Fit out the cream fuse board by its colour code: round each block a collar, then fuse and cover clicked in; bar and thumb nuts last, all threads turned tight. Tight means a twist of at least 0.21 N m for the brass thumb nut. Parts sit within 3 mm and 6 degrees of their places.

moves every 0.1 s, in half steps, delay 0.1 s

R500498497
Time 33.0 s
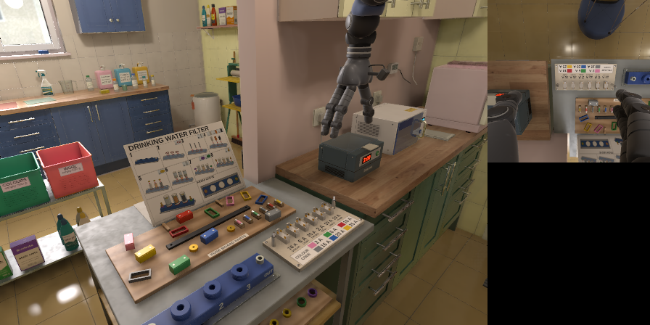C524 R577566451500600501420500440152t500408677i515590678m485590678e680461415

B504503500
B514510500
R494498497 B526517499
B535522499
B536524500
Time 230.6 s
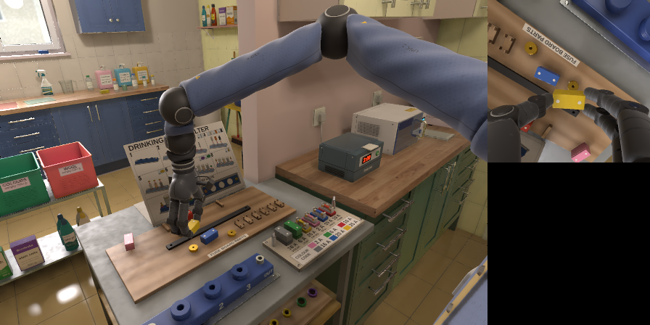C524 R462630426499600500469500405048t500464676i515534678m485535678e563505443

R608498523500464497500e592486528
R608498523501464499500e594486524
R605496523500462500500e595486519
R607498522499462499500e598488516
R608496523500462497500
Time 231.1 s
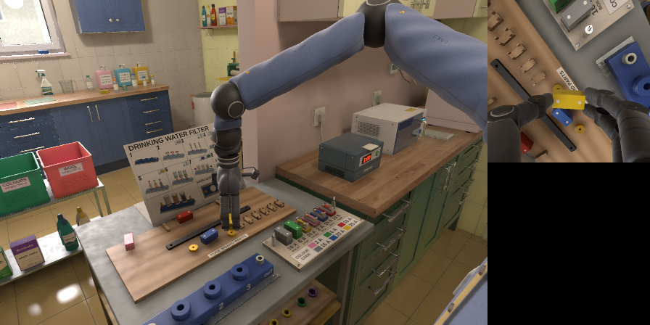C524 R492630433499600500504500400048t500464676i515534678m485535678e590500450

R608496523500464497500
R607498525500464497500
R607498525499462499500e605498504
R608498523499462499500e605496498
R605498521501464499500e610522504
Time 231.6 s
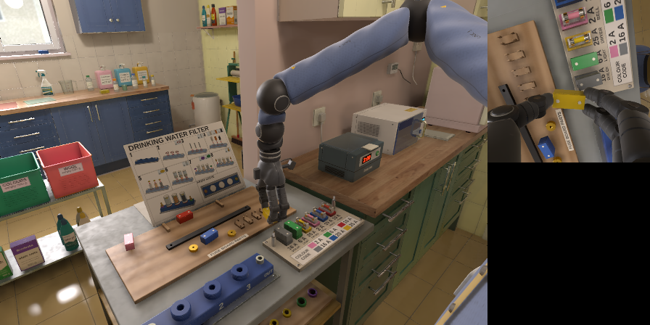C524 R521630440499600500539500408048t500464676i515534678m485535678e619498452

R598502519501466499500e610546506
R578514517500472497500
R548526510500482497500
R520524502501492499500
R504512499
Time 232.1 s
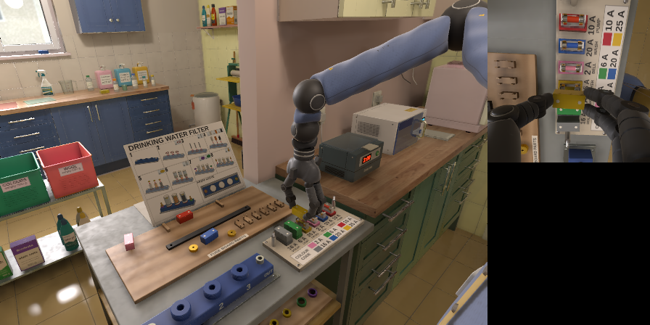C524 R544634445499600500563500422048t500464676i515534678m485535678e643505453

R500500497
hold
hold
R501508499
R501518499500498500500
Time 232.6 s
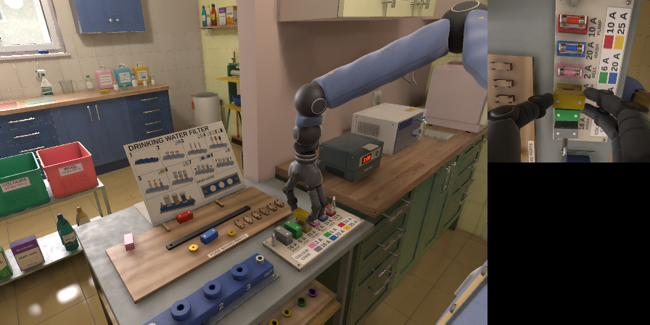C524 R545636446500600500564500423048t500464676i515534678m485535678e643506453

R500520497
R500518497500500500500e504532510
R500518497e506540511
R500516497e507536510
R500508497e506524506
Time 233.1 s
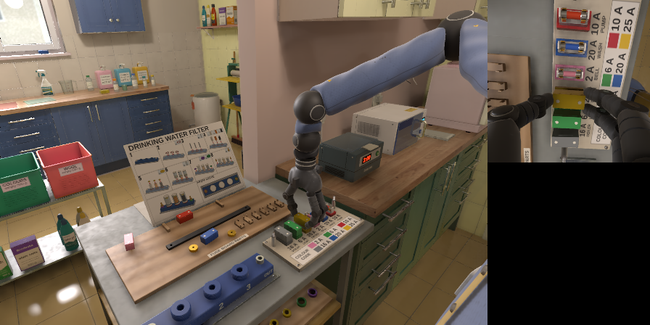C524 R545641446500600500564500423048t500464676i515534678m485535678e643511455

R500502497
hold
hold
R500502497t500526492i500480495m500480495
R500506497t500538485i500470490m500470490
R500514497t500539484i500469490m500469490
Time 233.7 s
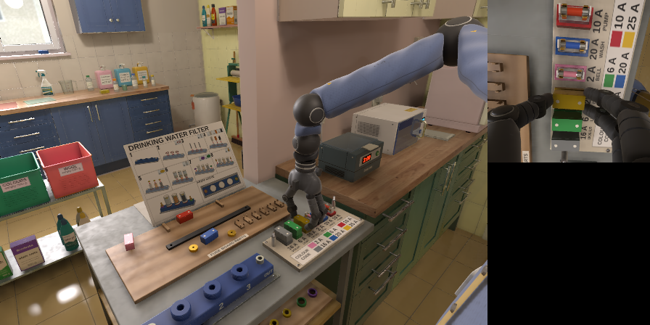C524 R545643446500600500564500423047t500465676i515534678m485534678e643514456

R500520497
R501524496i500469490
R501528496
hold
hold
R503518494t500528490i500476493m500475493
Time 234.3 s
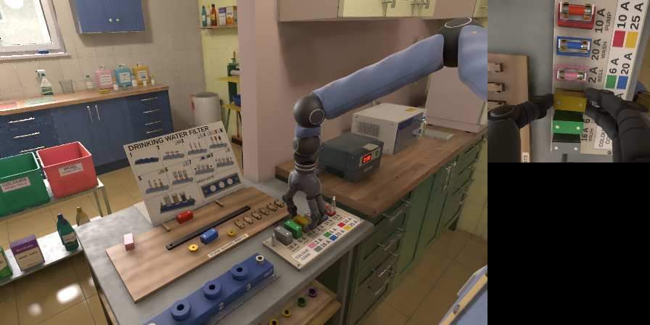C524 R545644446499600501564501424045t500467675i515534678m485535678e643515456

R503510494t500510498i500491499m500491499
R503506494t500499500i500501500m500501500
R501502493t500498500i500502500m500502500
R501500493t500497500i500503500m500503500
R500494494t500497500i500504500m500504500
R500480494t500495501i500505500m500504500
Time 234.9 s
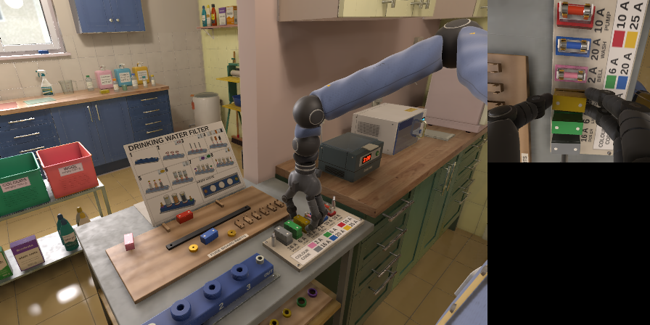C524 R545644446500600500564500423051t500463675i515537678m485537678e643515456

R497466494t500494501e506482494
R483450495t500496501e493472493
R462442494500502500500e476472496
R431456491500504500500e438474501
R404478488500506500500
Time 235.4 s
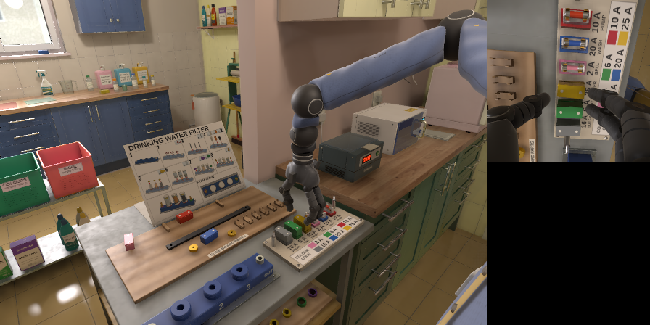C524 R542635445499600500564501423061t500457676i515541678m485541678e641509455

R389492485500506500500
R389496485500506500500
R389496485500508500500e390498499
R389498485501508501500e394500495
R389496485501506501500e395504491
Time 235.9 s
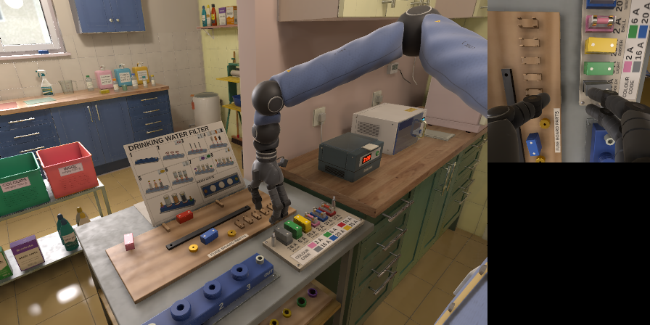C524 R514632442500600500559499419062t500457676i515541678m485541678e613506455

R392498485501506501500e399510489
R391498487501508501500e402512486
R389498485501508501500e399512481
R391498484501506501500e401514476
R391496484501506501500e400518474
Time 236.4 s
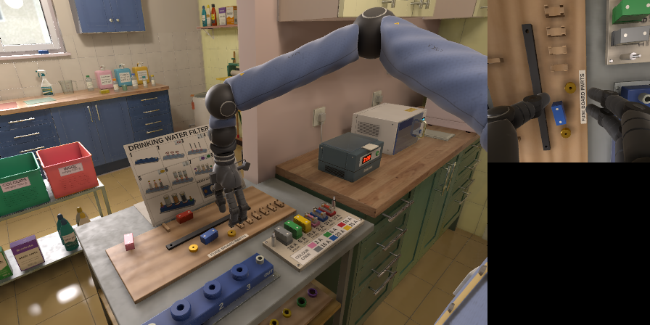C524 R484632439501600500553499415062t500457676i515541678m485541678e583507451

R392498485501506501500e402518469
R389498485501506501500e402516464
R389498485501508501500e403518459
R391496487501508501500e404520455
R391496487501506501500e406524451
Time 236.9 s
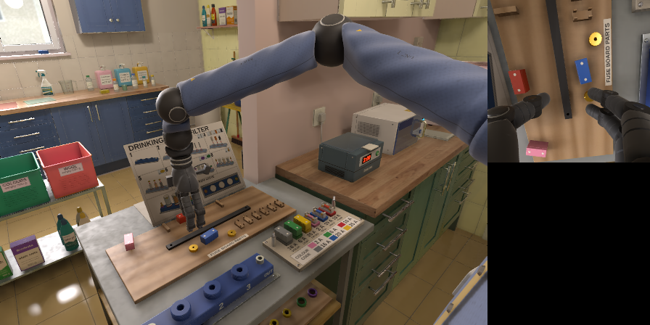C524 R454632436501600500547499412062t500457676i515541678m485541678e556511441

R389498485503506503500e401526444
R389498485503506503500e400528437
R392498485501506501500e400532428
R395500485501508501500e398538421
R405504486e407542421
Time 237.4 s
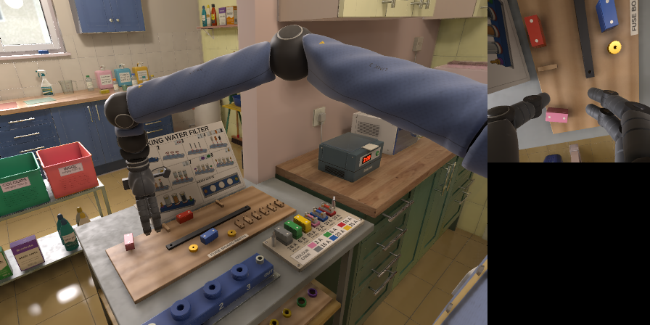C524 R424632433501600499542499409062t500457676i515541678m485541678e529516425

R432516490503504503500e430542441
R462526494e458538465
R486518500
hold
hold
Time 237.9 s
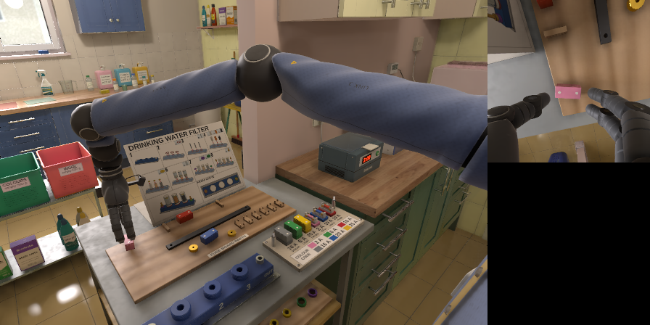C524 R408636431500600500539500408062t500457676i515541678m485541678e514524411

hold
hold
hold
R503500497
hold
hold
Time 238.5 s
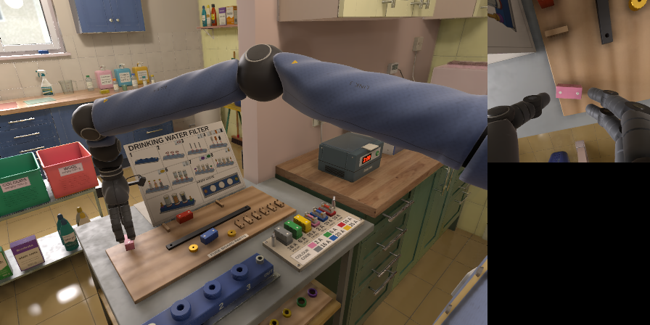C524 R408636431500600500539500408062t500457676i515541678m485541678e514524412

R501498499
hold
hold
R501512496
R501528496
R500534497
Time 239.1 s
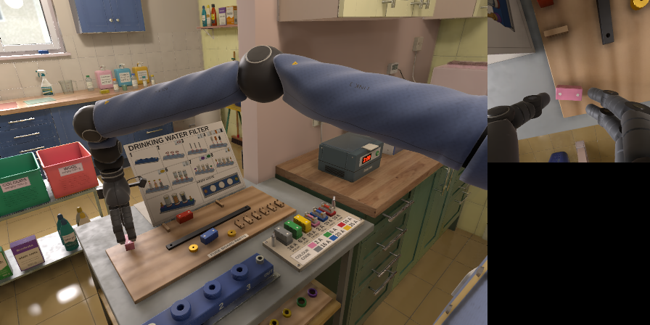C524 R408638431500600500539500408062t500457676i515541678m485541678e514525412

R500530500
R501520499
R500514497
R500506497
R501502496
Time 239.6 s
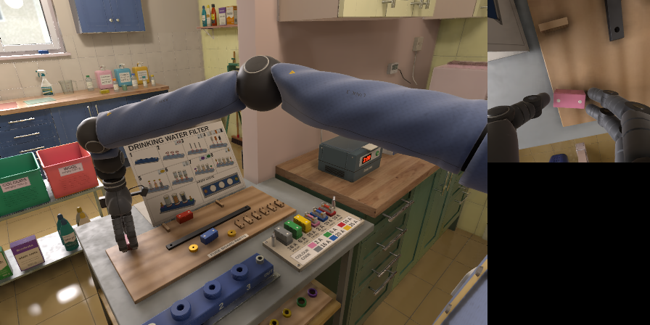C524 R408645431500600500539500408062t500457676i515541678m485541678e513530413

hold
hold
Rt500504500i500496500m500496500
Ri500495500m500495500
Rt500504500
Rt500504500i500495500m500495500
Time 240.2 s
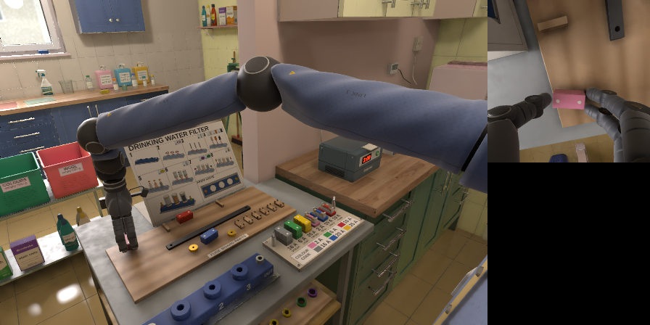C524 R408646431500600500539500408055t500460676i515538678m485538678e513530413

Rt500504500i500496500m500496500
Rt500504500
Rt500507499i500495499m500495499
Rt500515496i500489497m500489497
R501496499t500521494i500484496m500484496
R501484499m500484496
R501468499t500521494i500483496m500483496
R510446498
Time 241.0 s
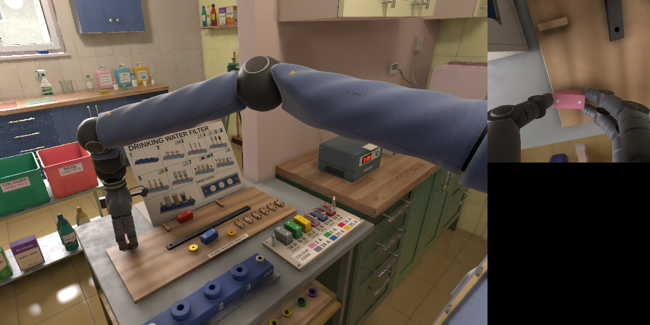C524 R408645431500600500539500408048t500464676i515534678m485534678e514529413

R523432500499498499500t500520494
R555438506499496499500i500484496m500484496
R588460512500496500500
R606480516500494500500t500519495e592466575
R612492516499494499500e593472567
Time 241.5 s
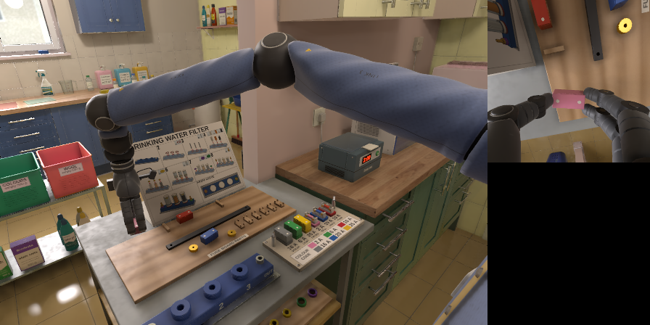C524 R419631433499600501541501409047t500464676i515534678m485534678e526518422

R613498515499494499500i500485497m500485497e592480563
R612500513499494499500
R611498512499494499500
R612500513497494497500t500518495
R611500515497494497500
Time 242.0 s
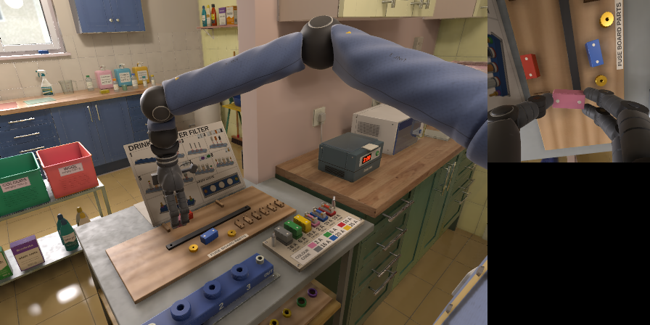C524 R449630437499600501546501411047t500464676i515534678m485534678e553511440

R611498515500494497500e593488536
R611498515500494497500t500517496i500486497m500486497e594486532
R611498512499494499500e594492529
R609498513499492499500
R609498513499492499500t500516496i500487497m500487497
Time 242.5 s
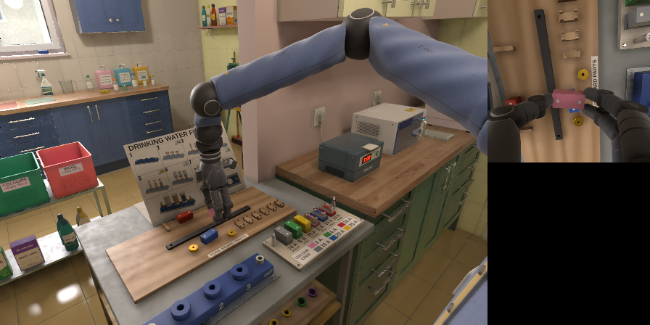C524 R479630442499600500551501414048t500464676i515534678m485534678e581507450

R611498515500494497500
R609498513500494497500e599498515
R609496513499494499500e603498511
R609496513499494499500e605502506
R609498513500494497500e605506504
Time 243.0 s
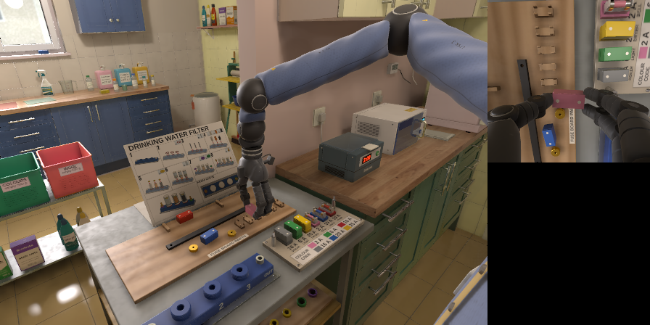C524 R509630446499600500557501418048t500464676i515534678m485534678e610506455

R608496515500494497500e606506499
R609496513499494499500e610510495
R609498513500494500500e612514491
R605502512501494499500e603516488
R595506511500494497500e592522488
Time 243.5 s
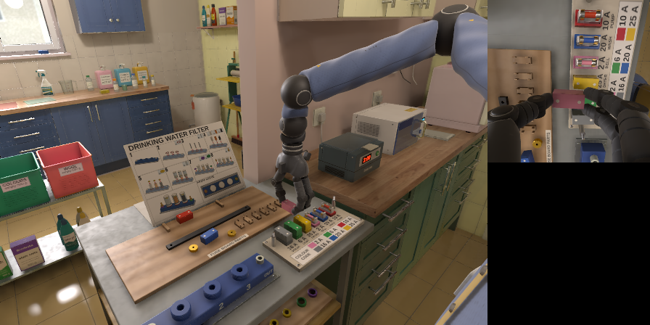C524 R539630450499600500561501421048t500464676i515534678m485534678e641507454

R564518509e562522493
R533528504
R510520498
R503506497
hold
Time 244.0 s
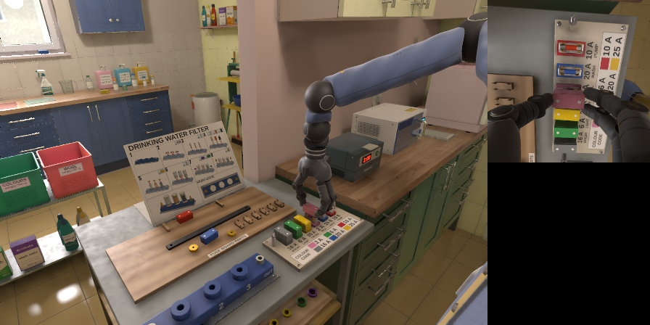C524 R554636453500600500563500423048t500464676i515534678m485534678e654512452

hold
hold
hold
R497496497
R496496496
